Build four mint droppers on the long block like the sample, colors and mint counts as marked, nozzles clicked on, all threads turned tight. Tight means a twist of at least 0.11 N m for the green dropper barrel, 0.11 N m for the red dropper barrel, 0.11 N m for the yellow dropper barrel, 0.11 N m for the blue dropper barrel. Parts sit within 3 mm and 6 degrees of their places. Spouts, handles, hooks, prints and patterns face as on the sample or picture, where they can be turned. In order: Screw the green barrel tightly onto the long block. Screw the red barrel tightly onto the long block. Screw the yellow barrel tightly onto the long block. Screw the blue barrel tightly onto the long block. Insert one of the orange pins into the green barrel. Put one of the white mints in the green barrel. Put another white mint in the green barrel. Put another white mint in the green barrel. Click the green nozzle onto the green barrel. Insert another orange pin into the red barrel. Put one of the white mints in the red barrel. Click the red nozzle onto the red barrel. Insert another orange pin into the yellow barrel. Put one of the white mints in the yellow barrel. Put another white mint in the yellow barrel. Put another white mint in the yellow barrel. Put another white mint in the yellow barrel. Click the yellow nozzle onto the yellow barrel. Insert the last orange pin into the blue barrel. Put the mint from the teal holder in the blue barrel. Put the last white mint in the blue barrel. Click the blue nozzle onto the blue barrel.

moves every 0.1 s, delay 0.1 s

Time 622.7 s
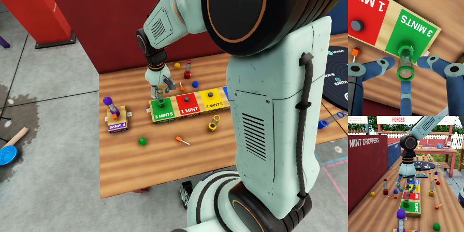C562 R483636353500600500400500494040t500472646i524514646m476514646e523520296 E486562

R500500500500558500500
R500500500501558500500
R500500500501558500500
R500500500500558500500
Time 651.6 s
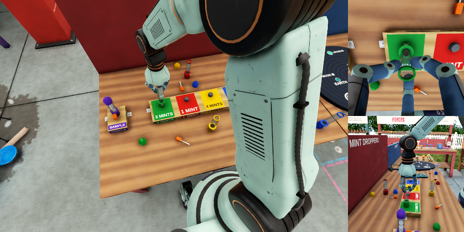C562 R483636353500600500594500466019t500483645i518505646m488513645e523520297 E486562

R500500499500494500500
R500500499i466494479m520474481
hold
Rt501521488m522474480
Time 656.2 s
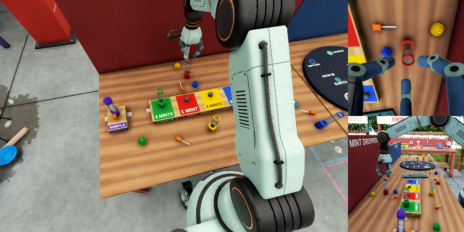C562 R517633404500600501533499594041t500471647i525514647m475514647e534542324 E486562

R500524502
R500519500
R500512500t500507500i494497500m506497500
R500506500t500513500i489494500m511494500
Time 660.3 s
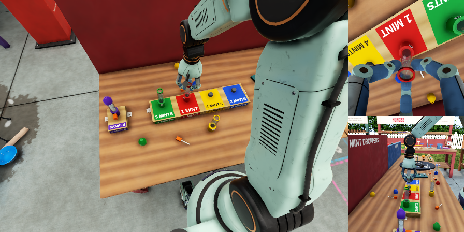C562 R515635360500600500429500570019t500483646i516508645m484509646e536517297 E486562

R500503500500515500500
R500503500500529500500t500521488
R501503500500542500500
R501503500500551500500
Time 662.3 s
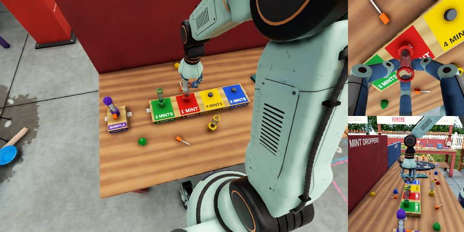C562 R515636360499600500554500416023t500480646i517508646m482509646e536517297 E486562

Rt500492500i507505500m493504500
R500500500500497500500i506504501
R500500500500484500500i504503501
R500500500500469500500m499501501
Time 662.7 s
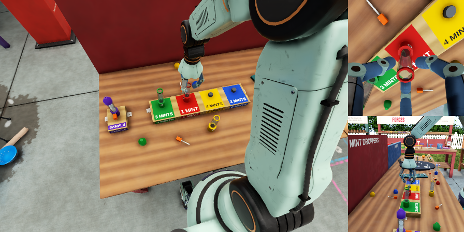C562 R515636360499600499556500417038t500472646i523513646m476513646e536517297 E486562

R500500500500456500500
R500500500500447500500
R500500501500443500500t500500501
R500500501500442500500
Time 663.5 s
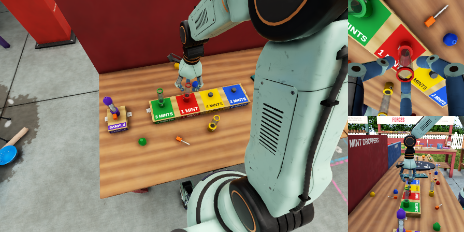C562 R515636360500600500582500557040t500472647i524513646m476514647e536517297 E486562

R500500500499442500500
R500499500500443500500
R500500500500442501500
R500500500499442500500
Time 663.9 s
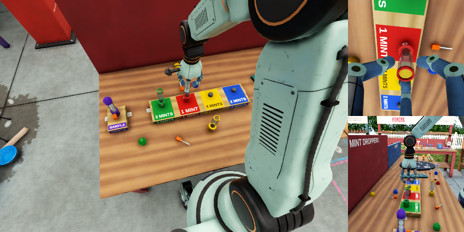C562 R515636360500600500509499600040t500472647i524513646m476514647e536517297 E486562

R500500500499442500500
R499500500499441500500
R500500500500442500500
R500500500500442500500
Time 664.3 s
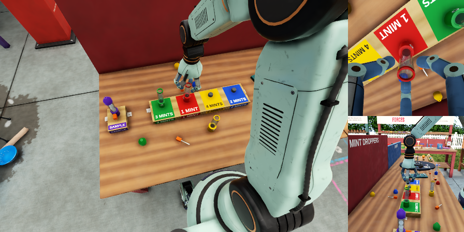C562 R515636360500600500429500570040t500472647i524513646m476514647e536517297 E486562

R500500500500443500500
R500500500500443500500
R500500500499442500500
R500500500499442500500
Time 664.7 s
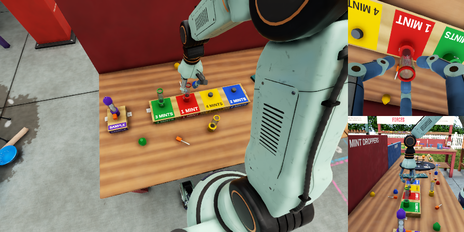C562 R515636360500600501400500490040t500472647i524513646m476514647e536517297 E486562

R500500500500442500500
R500500500500441500500
R500500500500442500500
R500500500500443500500t500507500i495498500m506497500
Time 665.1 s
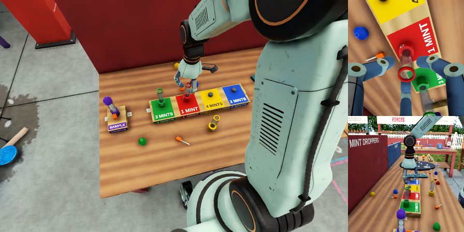C562 R515636360500600500444500417040t500472647i524513646m476514647e536517297 E486562

R500499500500451500500t500513500i490495500m511494500
R500499500500460500500t500512500i490494500
R500500500500477500500t500505498i495497498m506497497
Rt500510494i487492492m515492491
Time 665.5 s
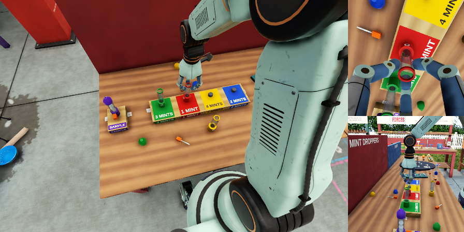C562 R515635360500600500508500400023t500482648i517510647m482510648e536517297 E486562

Rt500518489i478487485m524487484
Rt500516491i481489488m521488487
R501499500500503500500t500515492
R501499500500516500500
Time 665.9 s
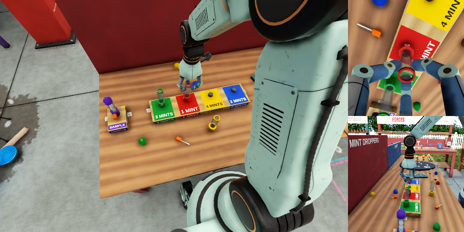C562 R515636360500600500510500400020t500483646i516509645m484509646e536517297 E486562

R500499500500531500500i482489489
R500499500500545500500
R500499500500554500500t500516492i480488488m522488486
R500499500500557500500t500518491i478487486m525486484
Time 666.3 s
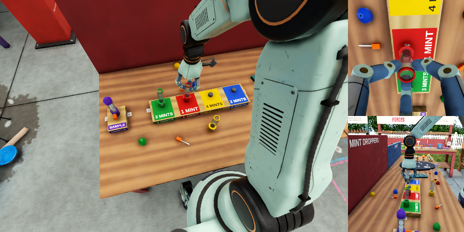C562 R515636360500600500458500409020t500483646i516509645m484509646e536517297 E486562

R500499500500558500500t500520489i475485483m527484481
R500499500501557500500t500521488i474485482m528484480
R500499500501558499500
R500499500500559500500
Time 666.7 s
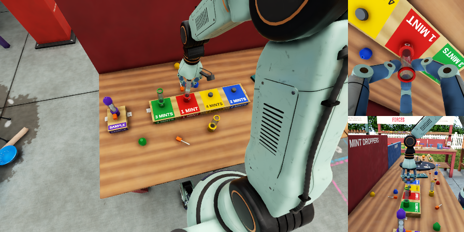C562 R515636360500600501404500473019t500483646i516509645m484509646e536517297 E486562

R500499500500559500500
R500499501500559500500
R500499501500558500500
R500499501501558500500
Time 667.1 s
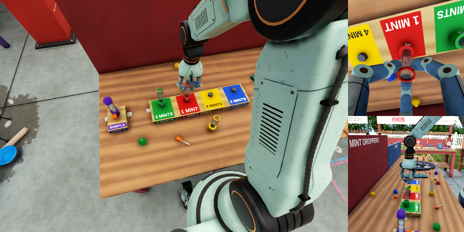C562 R515636360500600500418500558019t500483646i516508645m485509646e536517297 E486562

R500499501501559500500
R500499501500557500500i473486482m526484481
R500499501500558500500
R500499501501558500500
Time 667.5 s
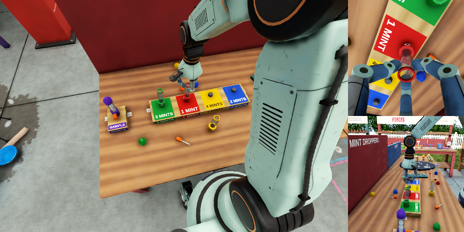C562 R515636360500600499493501600019t500483646i516508645m485509646e535518298 E486562

R500499501501558500500
R501499501500558500500
R501499501500558500500
R501499501501558499500
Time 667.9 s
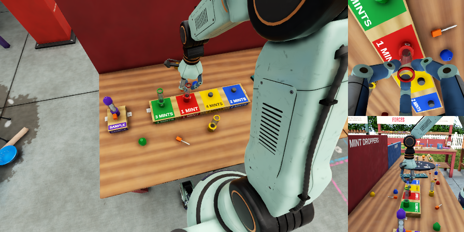C562 R515636360500600499572501569019t500483646i516509645m484508646e536518298 E486562

R501499501501558499500
R501499501501558500500
R501499501500559500500
R501499500500558500500
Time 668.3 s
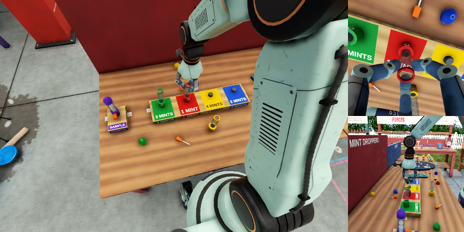C562 R515636360500600500599500489019t500483646i515509645m484508646e536518298 E486562

R501499500501557500500t500517491i480489487m522488486
R501499500501550500500t500506498i493496497m508496497
R500499500500539500500t500499500i501500500m499500500
R500499500500523499500t500497500i503501500m498501500
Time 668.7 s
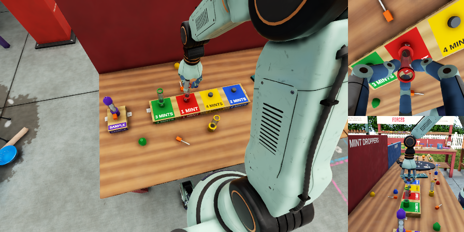C562 R515636360499600500562501422021t500482646i516509646m483509646e536517297 E486562

Rt500495500i504502500m497502500
Rt500492500i507504500m494504499
R500500500499497500500m494504500
R500500500499485500500i504502501m496503500
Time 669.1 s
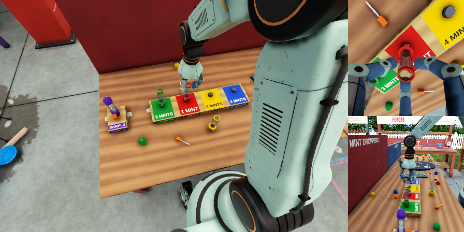C562 R515636360500600500552500414034t500475646i521512646m478512646e535517297 E486562

R500500500500472501500
R500500500500460501500m500501500
R500500500500451500500
R500500500500448500500
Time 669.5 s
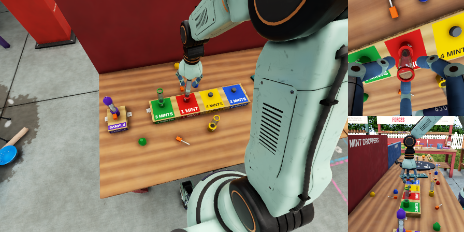C562 R515636360500600500585500448040t500472646i524514647m475514646e536517298 E486562

R500500500500447500500
R500500500500448500500
R500500500499448500500
R500500500499448500500
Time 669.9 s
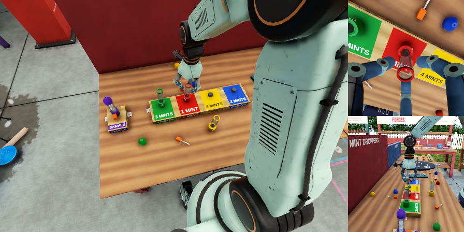C562 R515636360500600500597500525040t500472646i524514647m476514646e535517297 E486562

R500500500500448500500
R500500500500448500500
R500500500499447500500
R500500500499448500500
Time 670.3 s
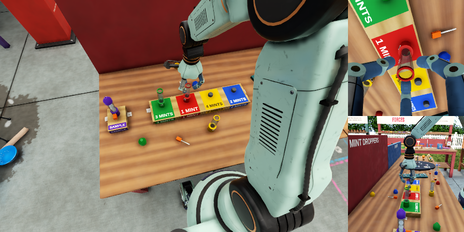C562 R515636360501600500550500587040t500472646i524514647m476514646e535517297 E486562

R500500500500448501500
R500500500500448501500
R500500500500449500500t500505500i495497500m505497500
R500500500500455499500t500511500i489494500m510494500
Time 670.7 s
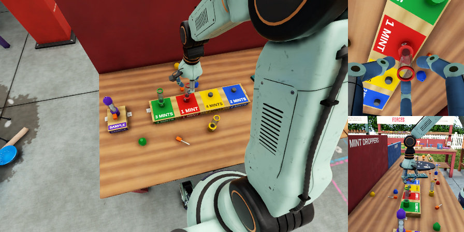C562 R515636360500600500474500597039t500472646i524513647m476514646e536517297 E486562

R500500500499464500500t500511500m510494500
R500500500499480500500t500503499i496498498m504498499
R501500501500494500500t500509495i487492492m512494493
Rt500516491i479487486m520489487
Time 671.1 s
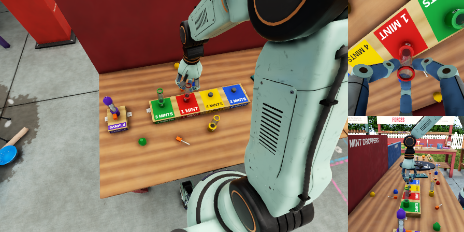C562 R515636360500600500436500577023t500480646i517510647m483509646e535517297 E486562

Rm518490489
R500499500500502500500t500518490i476485484m521488486
R500499500500515500500t500520489i474484481m524486484
R500499500500531500500t500519490i475485483m522487485
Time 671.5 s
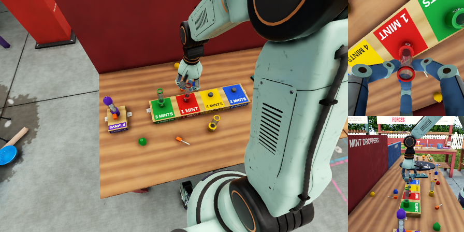C562 R515637360500600500439500579019t500482645i516509646m485509645e535518298 E486562

R500499500501544500500t500515493i481488488m517490490
R500499500501552500500t500516492i479487487m518489489
R500499500500556500500t500518491i477486485m521488487
R500499500500556500500t500521489i474484482m523486484
